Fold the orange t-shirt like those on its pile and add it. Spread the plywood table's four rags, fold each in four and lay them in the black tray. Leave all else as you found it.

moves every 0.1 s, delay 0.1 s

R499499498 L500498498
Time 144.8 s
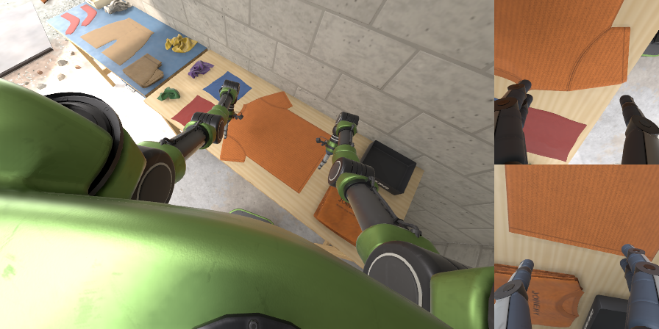C568 R608711347500600500535500594126t500425646i512574647m488574647e582625289 L476711396500600500465500406126t500575645i512426647m488426647e466623333 E520568

R499499498 B501504496
B505514486
L499499498 B510527473
B515540461
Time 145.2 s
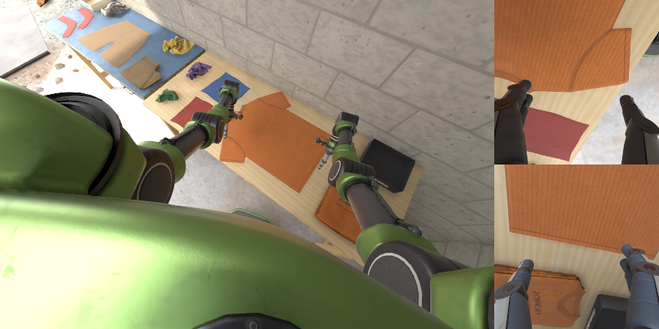C568 R607711348500600500535500594126t500425646i512574647m488574647e581625290 L475710397500600500465500406126t500575645i512426647m488426647e465623334 E520568

B518549452
B521554446
B522555444
B521553446
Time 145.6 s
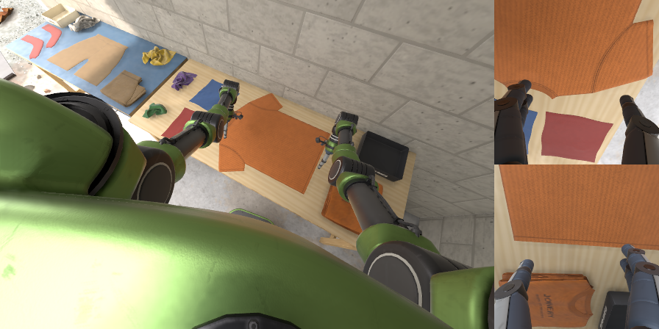C568 R608711348500600500535500594126t500425646i512574647m488574647e584624289 L476711396500600500465500406126t500575645i512426647m488426647e468623334 E520568

B518547452
B515538461
B510526473
B505513487
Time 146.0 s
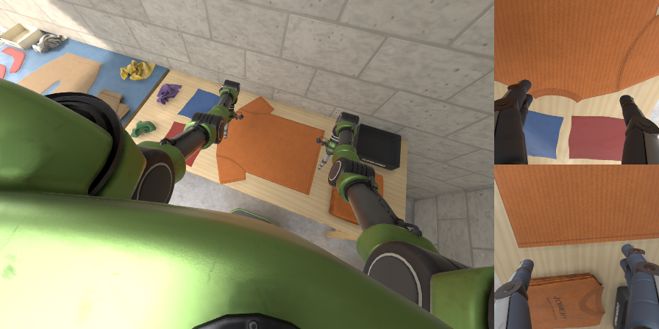C568 R609711347500600500535500594126t500425646i512574647m488574647e584625287 L477711396500600499465500406126t500575645i512426647m488426647e468623331 E520568

hold
hold
hold
hold
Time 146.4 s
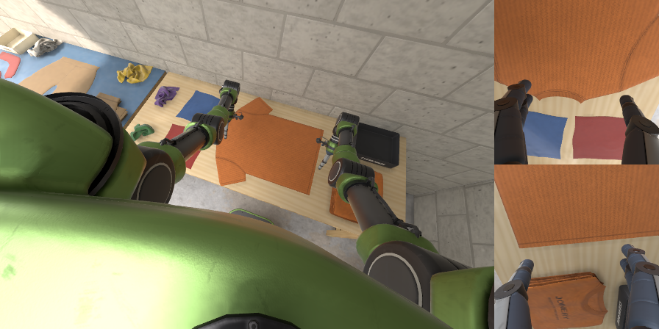C568 R608711347500600500535500594126t500425646i512574647m488574647e582625288 L476711396500600500465500406126t500575645i512426647m488426647e466624333 E520568

hold
hold
hold
hold
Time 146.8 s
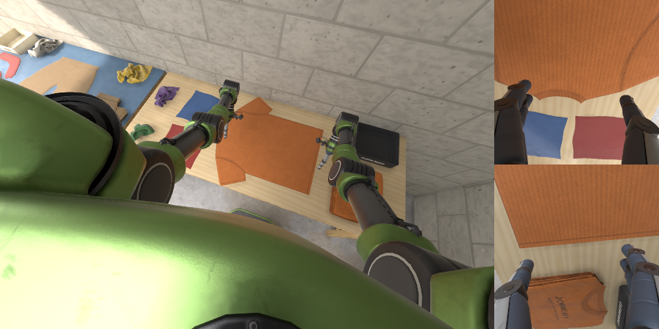C568 R608711347500600500535500594126t500425646i512574647m488574647e583625288 L476711396500600500465500406126t500575645i512426647m488426647e467623333 E520568

hold
hold
hold
hold
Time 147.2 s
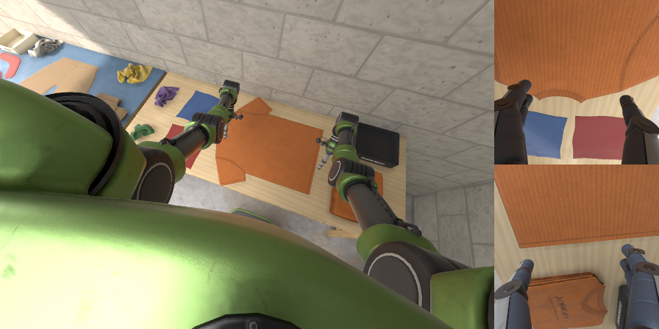C568 R608711347500600500535500594126t500425646i512574647m488574647e582625289 L476711396500600500465500406126t500575645i512426647m488426647e466623333 E520568

hold
E496498
E477488
E450475
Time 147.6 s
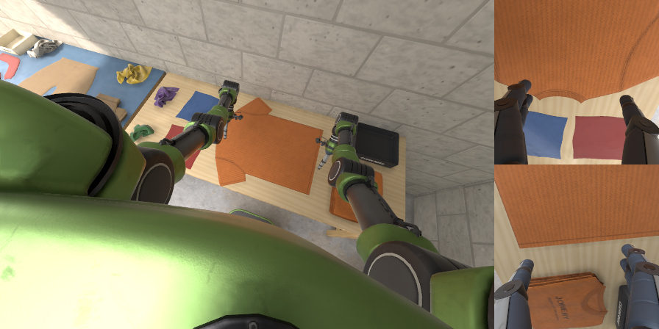C568 R605711350500600500533500594126t500425646i512574647m488574647e581625290 L472711395500600500467500406126t500575645i512426647m488426647e464623332 E519568

E428464
E425463
E445472
hold
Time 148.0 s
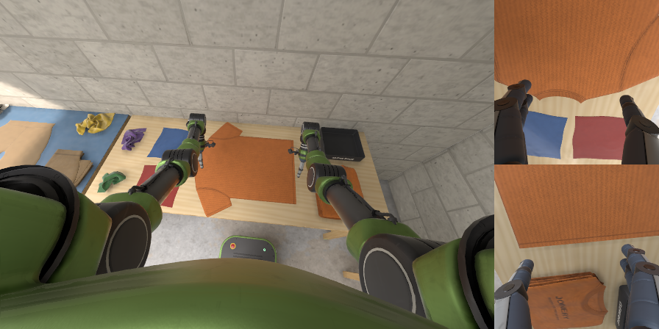C560 R572713370500600500507500600126t500425646i512574647m488574647e564627307 L432713380500600500493500400126t500575645i512426647m488426647e440625317 E504560

hold
hold
hold
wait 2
R502500498501503499500t500501500i500499500m500499500 L500502497502497501500t500499500i500501500m500501500
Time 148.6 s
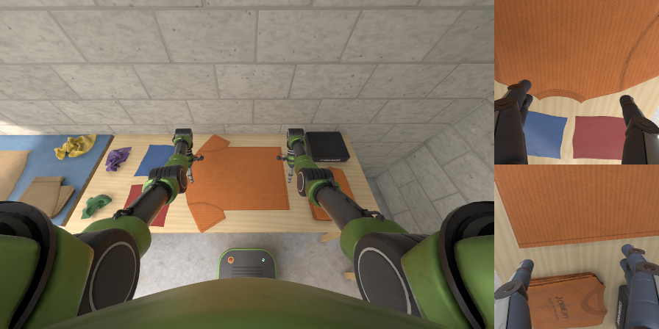C558 R563714374500600500501500600126t500425646i512574647m488574647e559628311 L422713374500600500500500400126t500575645i512426647m488426647e435626312 E500558

R503501498503507498500t500504502i500497501m500497501 L499505497504493503500t500495502i500504502m500504502
R505502499505512497500t500503500i500497500m500497500 L498509495506488505500t500497500i500503500m500503500
R507503498507515496500t500507503i500495502m500495502 L497511494508484506500t500493503i500505502m500505502
R509503498508518495500t500501499i500498499m500498499 L497513491509481506500t500499499i500501499m500501499
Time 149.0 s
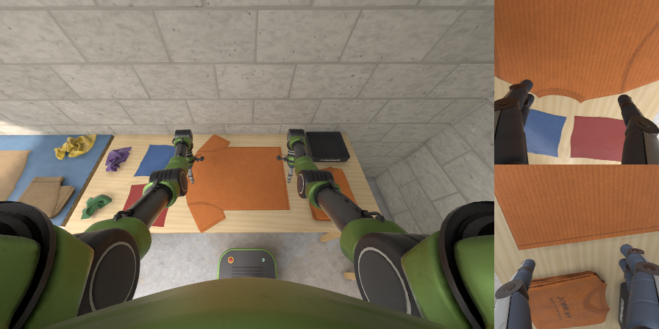C558 R563715374502600502506498600126t500428647i512571647m488571647e559629309 L421715374498600503505503400126t500572646i512429648m488429648e435629309 E500558

R509503497508520495500t500501500i500498500m500498500 L497513490510479506500t500498500i500501500m500501500
R509502496508521496500t500509502i500493502m500493502 L498511488510478506500t500490502i500507502m500507502
R508501495508521496500t500502499i500497499m500497499 L498510486510478506500t500498499i500503499m500503499
R508500493508521497500 L499508484509478505500t500499499
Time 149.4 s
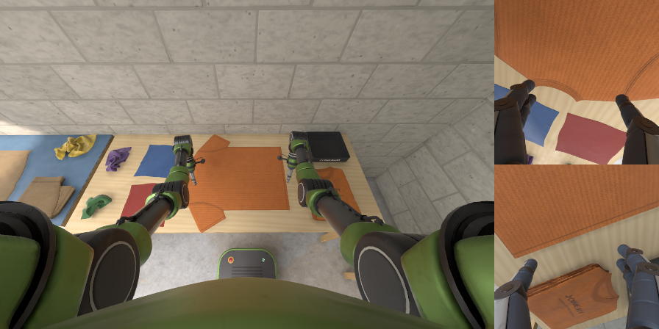C558 R566716374509599510529488595115t500434648i512566648m488566648e561636301 L420720372488599512529515405115t500565648i512433648m488433648e436638298 E500558

R508500492507521497500t500498497i500500498m500500498 L499507482509478504500t500502498i500500498m500500498
R508498490506521497500t500501499i500497499m500497499 L500505481508477504500t500498499i500502499m500502499
R507498489506521498500t500504500i500496500m500496500 L501503479508477503500i500504500m500504500
R506497488506521498500t500505500i500495500m500495500 L502501478507477502500t500497500i500505500m500505500
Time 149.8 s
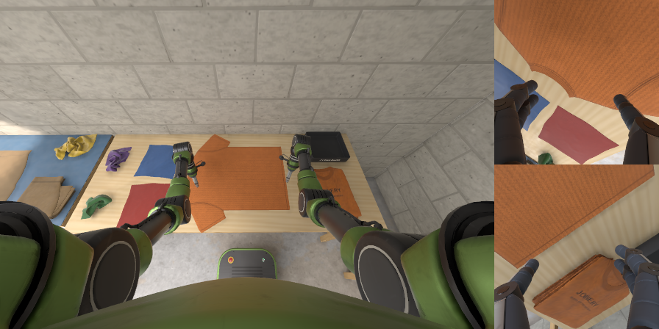C558 R569716373515598514547480586113t500434646i512564647m488564647e561640295 L419722368481597517547524415113t500565646i512435647m488435647e437644290 E500558

R505496486505522499500i500495500m500495500 L502500476507477502500t500496500i500505500m500505500
R504495485505522499500t500504500i500495500m500495500 L503499474507477501500i500505500m500505500
R504494484504522500500t500504500i500495500m500495500 L504498472506476500500t500496500i500505500m500505500
R503493483504521501500t500504500i500496500m500496500 L506496471506476499500t500496500i500505500m500505500
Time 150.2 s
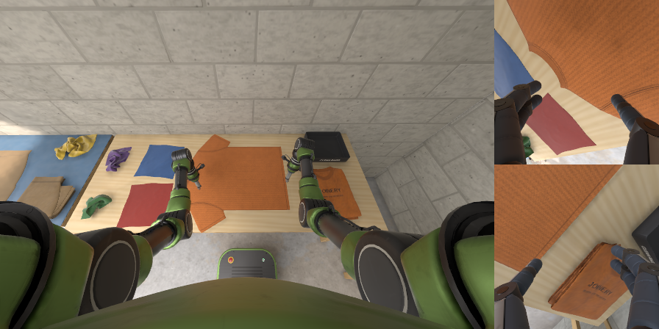C558 R570715369520597516565475572102t500439646i512558647m488558647e561645288 L420722361474595519566532432103t500561646i512441647m488441647e439649278 E500558

R502492482504521501500t500504500i500495500m500495500 L507494470505476499500i500505500m500505500
R501492480504522502500t500504500 L508493469505476498500t500496500i500505500m500505500
R500491479503522502500t500504500i500495500m500495500 L509491468505476498500t500496500i500505500m500505500
R499490478503522503500t500504500 L510490467504477497500i500504500m500504500
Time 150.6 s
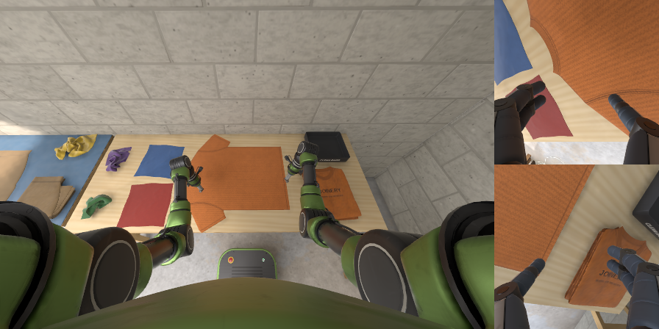C558 R571712363523596515582473551091t500444646i512552647m488552647e561650277 L422721351470594516583534456092t500556646i512447647m488447647e442654263 E500558

R498489478502521503500t500504500i500495500m500495500 L511488466504477496500t500496500i500505500m500505500
R497489476502521504500t500504500 L512487465503477495500t500496500
R496488476501521504500t500504500i500495500m500495500 L514486464503476495500t500496500i500505500m500505500
R495487475501521505500t500504500 L515484464503476494500t500496500i500504500m500504500
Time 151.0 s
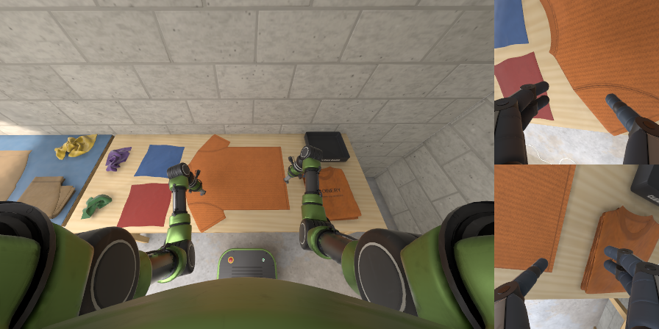C558 R571709357523597512592475530082t500449646i512547646m488547646e560652269 L425717340470595513593532480082t500552646i512452647m488452647e444656251 E500558

R494486475501521505500t500505500i500495500m500495500 L517482463502477493500t500496500i500505500m500505500
R493485474501521506500t500505500 L518480463502477492500t500496500i500504500m500504500
R491484473500521507500t500505500i500495500m500495500 L520479462501477491500t500496500i500505500m500505500
R490483473500520507500t500505500 L521477462501477491500t500496500
